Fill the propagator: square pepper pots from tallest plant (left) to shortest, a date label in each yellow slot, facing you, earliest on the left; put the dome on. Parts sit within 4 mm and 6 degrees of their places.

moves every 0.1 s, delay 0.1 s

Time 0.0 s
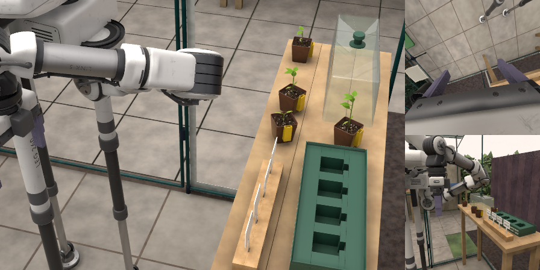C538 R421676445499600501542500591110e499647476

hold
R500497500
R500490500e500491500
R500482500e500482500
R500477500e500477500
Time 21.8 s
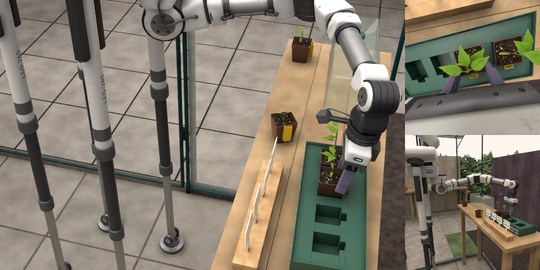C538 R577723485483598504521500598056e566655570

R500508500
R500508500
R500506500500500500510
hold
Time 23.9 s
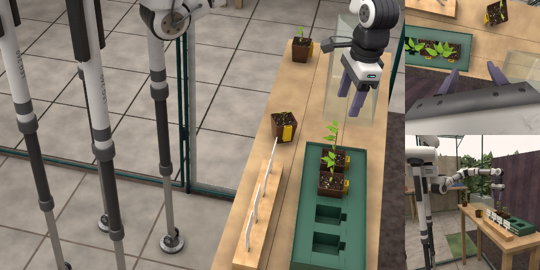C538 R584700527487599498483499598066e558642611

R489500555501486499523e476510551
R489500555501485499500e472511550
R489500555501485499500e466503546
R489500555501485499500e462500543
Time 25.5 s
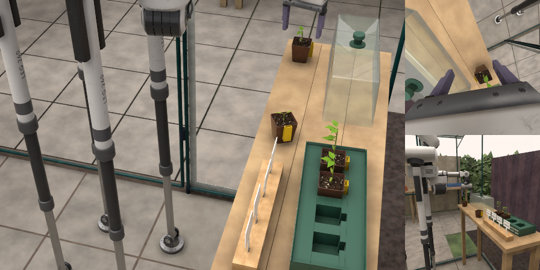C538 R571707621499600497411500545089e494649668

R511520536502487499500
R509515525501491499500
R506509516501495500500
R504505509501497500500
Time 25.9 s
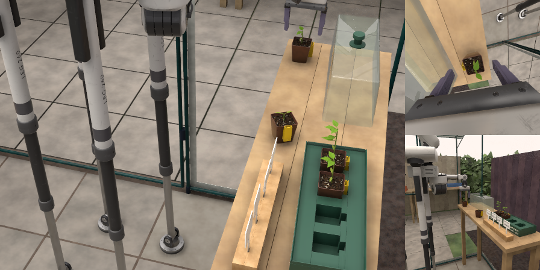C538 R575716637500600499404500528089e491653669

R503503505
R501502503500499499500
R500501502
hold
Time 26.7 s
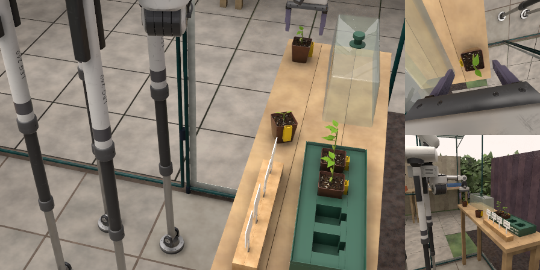C538 R576719640501600500403501525089e491655670

R500525500501501500471
R500517500
R500510500
hold
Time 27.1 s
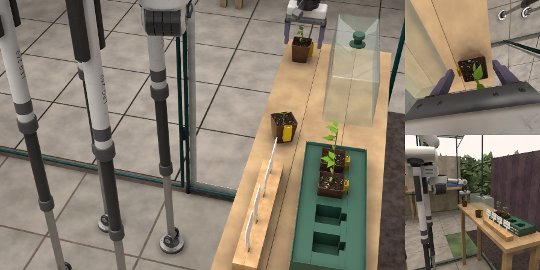C538 R576729640500600500403500526089e492660670

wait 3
R500500500500500500495
hold
hold
R499492497
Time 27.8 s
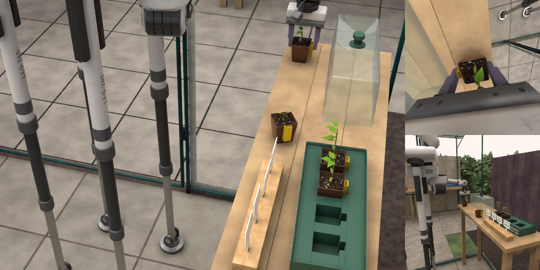C538 R576730640500600500403500526063e492660670

R497484491
R494478479
R491475467
R489474458500499500500
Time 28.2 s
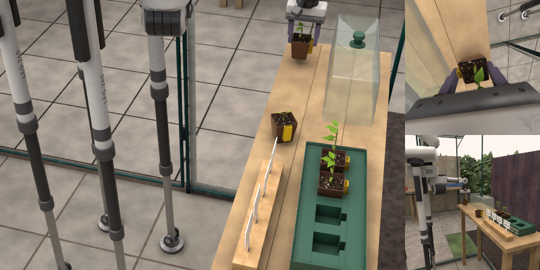C538 R574723633500600500403500526063e492657670

R489473453
R489473451
R490474451
R491476450499500500500e521479488
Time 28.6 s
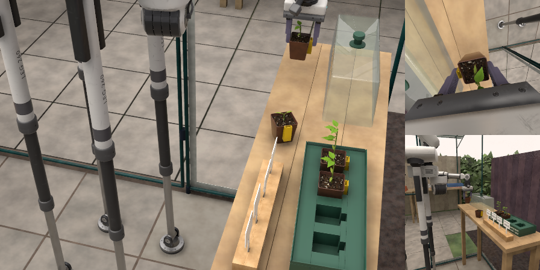C538 R570711613500600501403500525063e496649667

R492477449
R492479448e531491486
R493480448e537501486
R494481447e538495481
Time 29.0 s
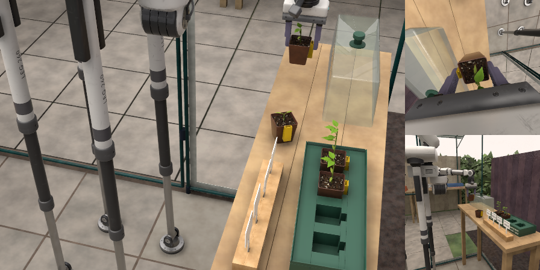C538 R566702591500600500403500525063e507642662

R495482447499499500500e541495475
R496484446e543499473
R497485446e542494467
R497487445e543496463
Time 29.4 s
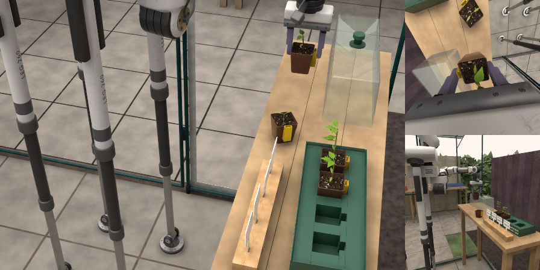C538 R564694568500600500403500524063e525641652

R498488445e543501460
R499490445e538497456
R500490445500499500500e532491453
R499490444e533500450
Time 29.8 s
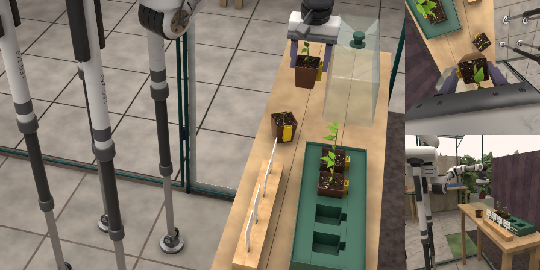C538 R564689545499600500403499524063e543639635

R499491444e530503449
R500492444e523498448
R500491445499499499500
R500490445
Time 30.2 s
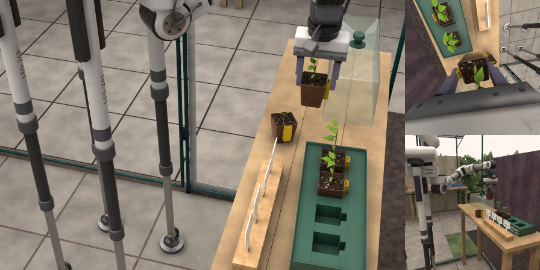C538 R564686520499600501403499523063e556638612

R500491445
R500491445
R500492445
R501497444
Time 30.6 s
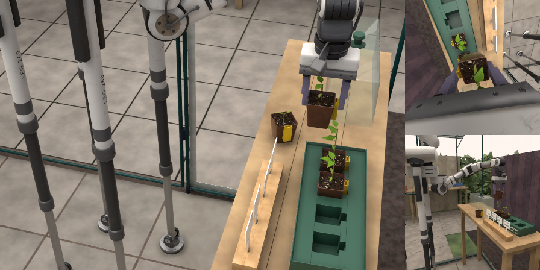C538 R564682497500600501403500522063e560634589

R502504445
R504517450499499500500
R506529457
R508542468
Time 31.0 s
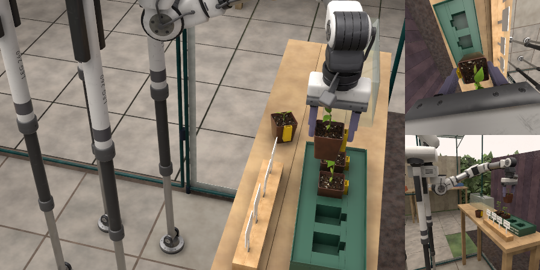C538 R565686474500600500402500521063e559637565

R509549480
R509548490
R507542497
R504531499500500500500
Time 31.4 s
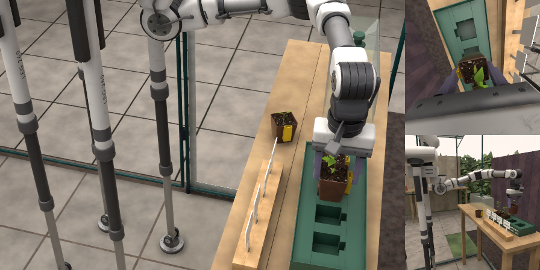C538 R569705466500600500402500521063e561647556

R502520500
R501511500
R500506501
R500503501
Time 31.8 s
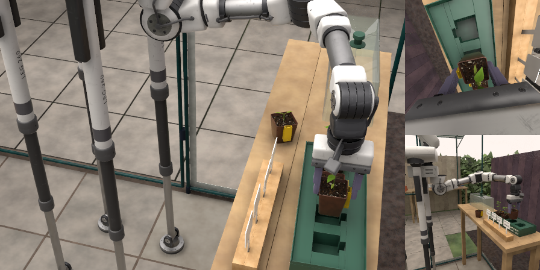C538 R569714466500600500402500521063e562652556

R500502500
hold
hold
hold
R500504501
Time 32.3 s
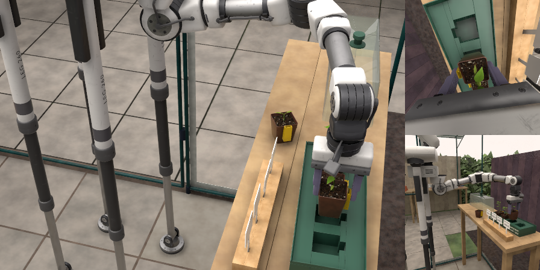C538 R569714466500600500402500521063e562652556

R500508502501499500500
R500511501
R500511500
R500513500
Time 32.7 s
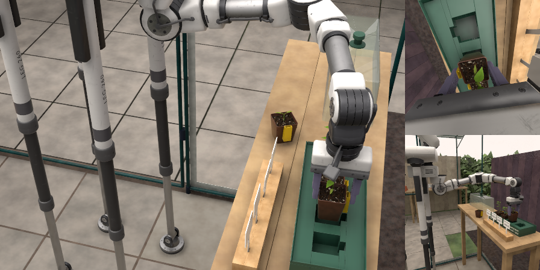C538 R569719466500600501402500520063e562654556

R500515500
R500513500
R500508500
hold
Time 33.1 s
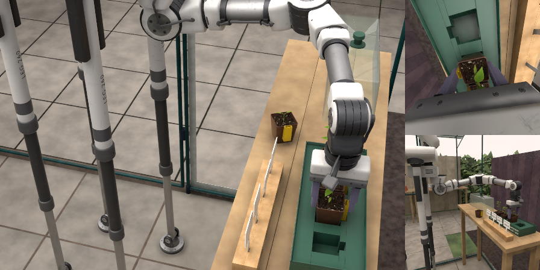C538 R569724466500600501402500520063e563656555

R500501500
hold
hold
R499504500
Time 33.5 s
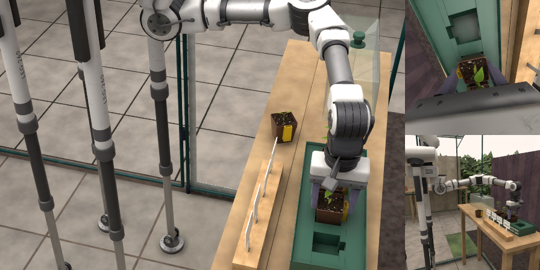C538 R569724466500600501402500520063e563657555

R499508500
R500508500
R501505500500500499511
R500502500
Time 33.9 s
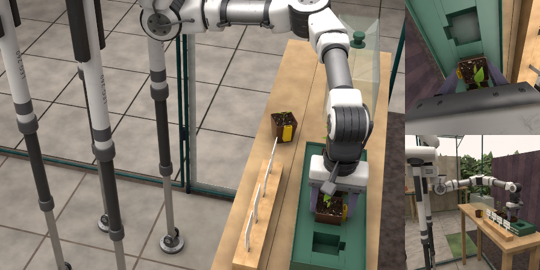C538 R569727467500600501402500520063e563658555

hold
hold
hold
hold
R500487501
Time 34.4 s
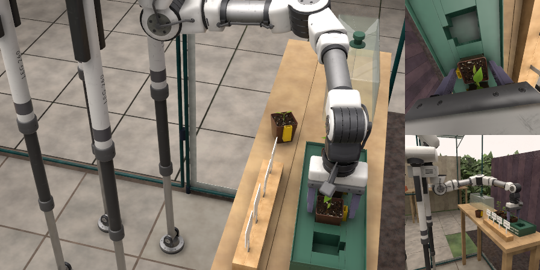C538 R569727467501600501402500520074e563658555

R500473503
R498462511500497500500
R495458520500494501500
R494456528500493500500
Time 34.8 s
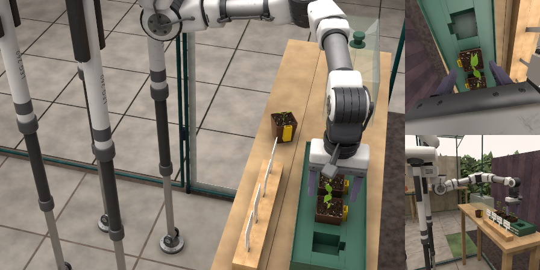C538 R568715470501600501402500517074e563653558

R493458534500493500500
R490464540500493500500
R487471544500492501500e501488544
R486480549500493501500e503501547
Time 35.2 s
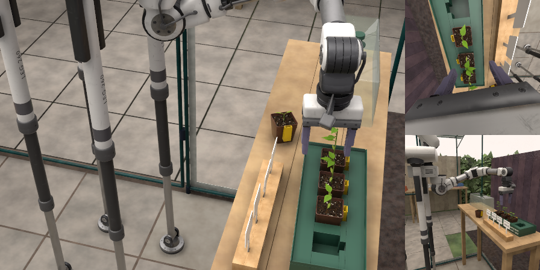C538 R565698485501600500400501507074e562642572

R485489552500494501506e500502550
R484498553501495500500
R483504552501495500500
R484511552500494501500
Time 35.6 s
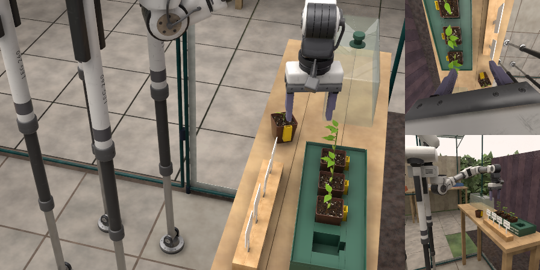C538 R558694507501600500400501498078e562641594

R487518551500494501500
R492526548500493500500
R495533544500492500500
R499534535500492501500
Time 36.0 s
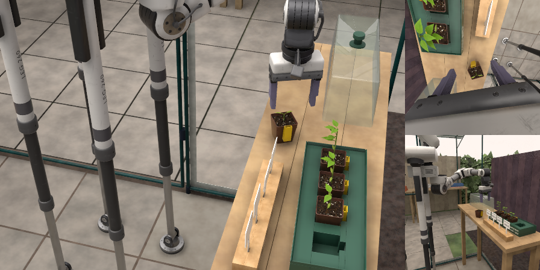C538 R552705530501600500401501486080e555645620

R502532526500493501500
R502524517500495500500
R502516510501497500500
R501509505
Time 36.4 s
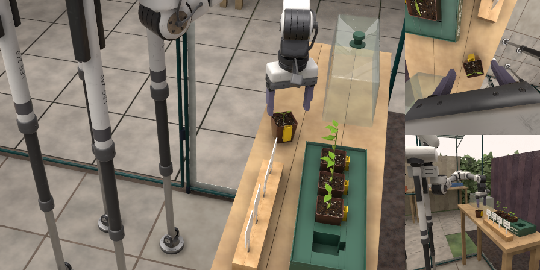C538 R553715538500600500402500479080e552649628

R501506503500499500500
R501503502
R501502501
hold
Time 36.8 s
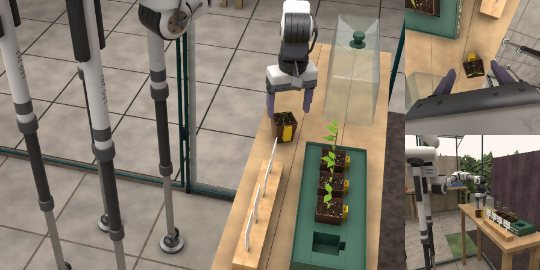C538 R553717539500600500402500478080e552651629

R500500500
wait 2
R500511501
R499522502
R499525501
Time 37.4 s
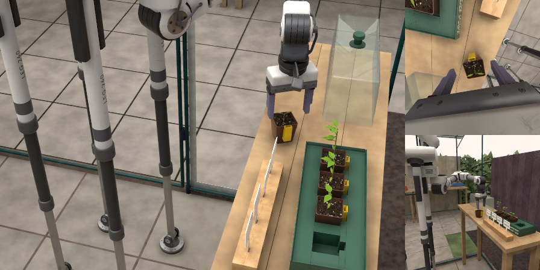C538 R553719539500600500402500478080e552651629

R500523500500500500471
R500517500
R500510500
R500504500
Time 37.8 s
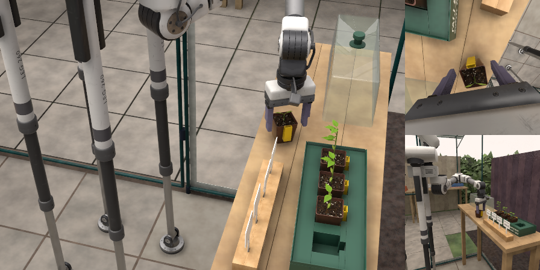C538 R553729540500600500402500478080e553656629

hold
hold
hold
hold
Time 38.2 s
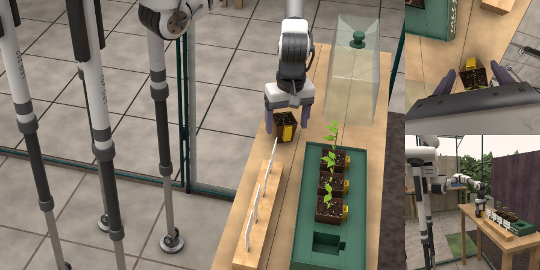C538 R553730540500600500402500478075e553656629

hold
hold
R501489497500499500500
R501477492500497500495
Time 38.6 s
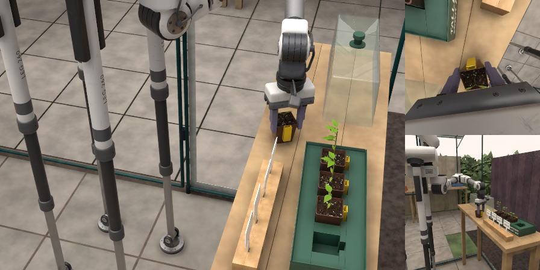C538 R553730540500600500402500478056e553656629

R502465483500492500500
R502459474500488500500
R502457467500486500500
R502459463500485500500
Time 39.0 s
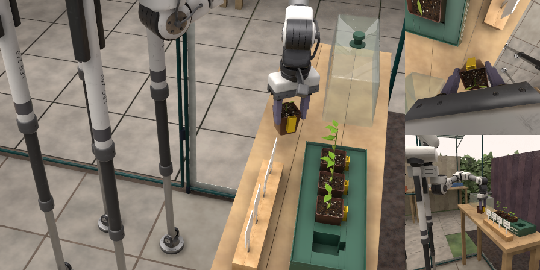C538 R554716533500600500405500467056e555649623

R502463458499485500500
R502467454499484500500e512492455
R501474451500484500500e514502450
R500481449500484500500e509497447
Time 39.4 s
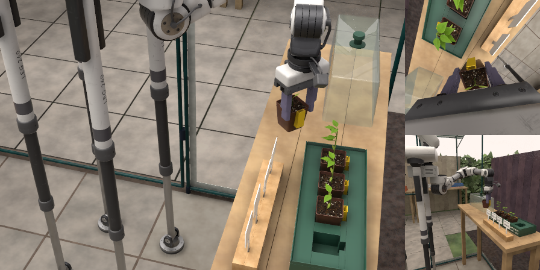C538 R555700515500600500415500447056e559641605

R499488446500484500500e504493446
R498493445499484499500
R498500444499485499500
R498505444499486500500
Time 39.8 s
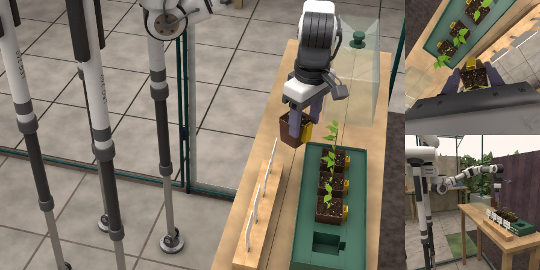C538 R555694492499600500431500428056e562639582

R498508444499486500500
R499509445499486499500
R500510445500486499500
R503512447500485500500
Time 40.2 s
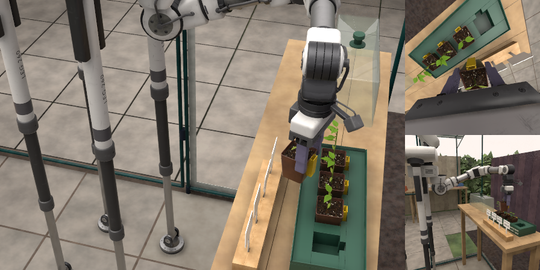C538 R554697468500600500448500415056e559641558

R513518454499485500500
R525523464499484499500
R532525478499486499500
R533525490499489499500
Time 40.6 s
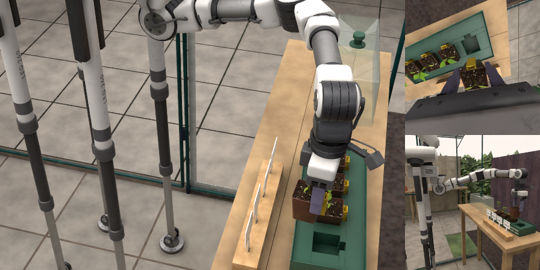C538 R559703448499600500468500405056e553647538

R524521498500493500500
R511516501500497500500
R504511501
R502507501
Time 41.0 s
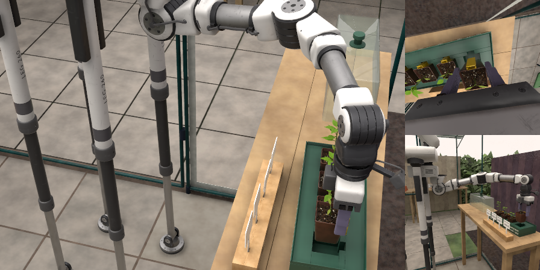C538 R569712446500600500479500402056e552653534

hold
R500502500
hold
hold
